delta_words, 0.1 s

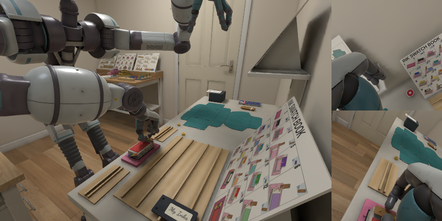R -83 365 609, -2 100 -1, 61 2 79, 3, tips 24 39 134, 27 69 135, 9 56 79. L 168 -84 717, 0 100 0, -84 0 54, 119, tips 22 14 152, 30 -130 154, 6 -130 154. Base. Camera 412, -1 36 93, 100 2 0

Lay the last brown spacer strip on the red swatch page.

R down 3 near 1 close 3t501508497i501494497m500500500 L right 0 B500500500
